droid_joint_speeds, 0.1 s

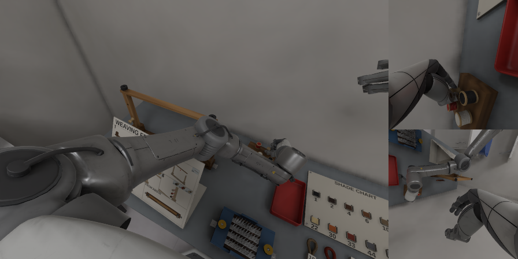R joints 103 85 -90 111 -59 39 83, 604 -185 533, 82 9 -57, -33 89 -33, 45, tips 14 20 134, 25 81 136, 7 82 135, -11 44 71. L joints 65 1 -100 54 18 -68 60, 722 -66 46, 29 57 -77, -89 46 0, 2, tips 16 -36 135, 17 -62 136, 7 -47 80, -11 -43 71. Torso joints 797. Base. Head 27 48. Camera 126 33 736, 59 31 -74, 46 -89 0

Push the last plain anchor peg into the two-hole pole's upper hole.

[0.00, 0.00, 0.00, 0.00, 0.00, 0.00, 0.00, 0.57, 0.000, 0.000, 0.000, 0.000, 0.000, 0.000, 0.000, 0.000, 0.000, 0.000, 0.000, 0.000, 0.01, 0.00, 0.01, 0.00, 0.00, -0.01, 0.00, 1.00, 0.000, 0.000, 0.000, 0.000, 0.000, 0.000, 0.000, 0.000, 0.000, 0.000, 0.000, 0.000, 0.000, 0.000, 0.000, 0.00, 0.00, 0.00]
